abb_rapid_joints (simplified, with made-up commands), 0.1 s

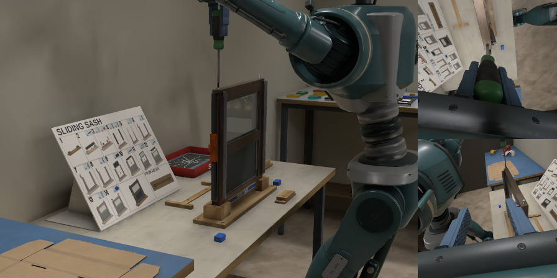R joints 123 106 -107 116 164 -85 -71, 277 -297 483, -2 98 -21, 100 2 0, 56. L joints 126 38 -87 104 124 -105 -42, 364 135 516, 1 -1 -100, -91 41 -1, 29. Torso joints 428. Base. Camera -308 1478 558, 45 -87 -21, -89 -46 0
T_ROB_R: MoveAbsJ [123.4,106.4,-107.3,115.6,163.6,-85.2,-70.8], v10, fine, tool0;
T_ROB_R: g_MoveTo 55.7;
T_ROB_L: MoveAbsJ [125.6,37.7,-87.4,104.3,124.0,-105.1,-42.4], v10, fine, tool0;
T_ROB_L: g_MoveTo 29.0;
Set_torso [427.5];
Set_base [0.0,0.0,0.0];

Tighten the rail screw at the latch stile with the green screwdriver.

T_ROB_L: MoveAbsJ [125.6,37.7,-87.4,104.3,124.0,-105.1,-38.8], v10, fine, tool0;
T_ROB_L: g_MoveTo 0.4;
Set_base [0.1,0.0,0.0];
